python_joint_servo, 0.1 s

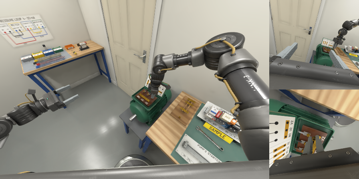R joints 102 15 -124 90 -59 12 -91, 556 -162 112, -1 0 -100, -97 25 1, 12. L joints -9 50 20 120 -41 13 -119, 490 347 263, 71 -70 -7, -70 -71 4, 110. Torso joints 813. Camera 129 -4 658, 68 -3 -74, -4 -100 0
right.servo_j([1.777, 0.263, -2.168, 1.569, -1.032, 0.207, -1.585])
right.gripper.move(0.012)
left.servo_j([-0.164, 0.875, 0.350, 2.096, -0.710, 0.234, -2.079])
left.gripper.move(0.110)
torso.move(0.813)

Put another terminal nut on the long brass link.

right.servo_j([1.764, 0.140, -2.219, 1.443, -0.975, 0.262, -1.898])
right.gripper.move(0.000)
left.servo_j([-0.165, 0.873, 0.348, 2.096, -0.709, 0.233, -2.083])
torso.move(0.815)
